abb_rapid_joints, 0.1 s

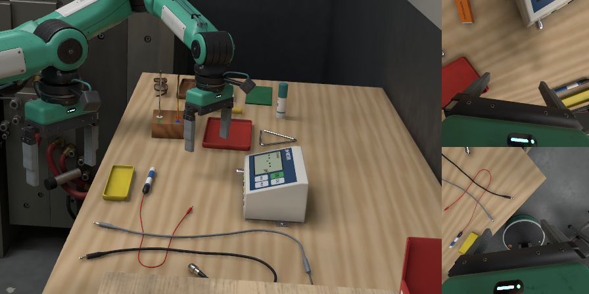R joints 110 15 -89 86 -71 97 -108, 572 13 158, 0 0 -100, 0 -100 0, 110. L joints -22 114 19 107 110 -79 24, 497 483 62, 0 0 -100, 0 -100 0, 110. Torso joints 422. Camera 1460 -709 659, -57 73 -37, 77 63 6
T_ROB_R: MoveAbsJ [109.7,14.6,-88.9,85.6,-71.5,97.3,-107.6], vmax, fine, tool0;
T_ROB_R: g_MoveTo 110.0;
T_ROB_L: MoveAbsJ [-22.1,114.4,19.4,106.9,110.5,-79.4,23.7], vmax, fine, tool0;
T_ROB_L: g_MoveTo 110.0;
Set_torso [422.5];

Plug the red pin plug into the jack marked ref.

T_ROB_L: MoveAbsJ [-22.7,115.1,19.5,107.1,110.5,-78.3,26.2], vmax, fine, tool0;
T_ROB_L: g_MoveTo 70.0;
